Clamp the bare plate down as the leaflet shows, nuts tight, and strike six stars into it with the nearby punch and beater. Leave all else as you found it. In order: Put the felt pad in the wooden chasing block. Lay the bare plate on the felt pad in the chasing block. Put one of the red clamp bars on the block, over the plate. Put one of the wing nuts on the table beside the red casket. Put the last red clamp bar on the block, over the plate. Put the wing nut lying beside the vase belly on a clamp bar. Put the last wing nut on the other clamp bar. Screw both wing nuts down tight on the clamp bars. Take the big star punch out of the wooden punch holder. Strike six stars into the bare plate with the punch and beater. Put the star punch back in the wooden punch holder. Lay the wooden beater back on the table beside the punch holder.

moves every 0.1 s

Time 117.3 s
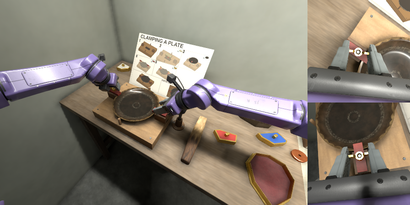C546 R504612348442571539555500583047e608568285 L450612382507584553599500488039e393552289 E503546

hold
hold
R501500500
L500500499
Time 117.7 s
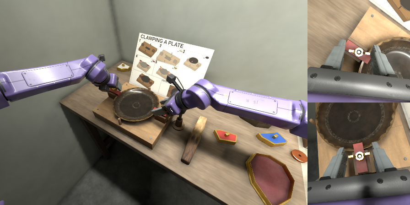C546 R503612348442572538555500584054e608569285 L450613382507584553599500488054e393552289 E503546

hold
hold
L500500500
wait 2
R499485500 L500484500499499500500
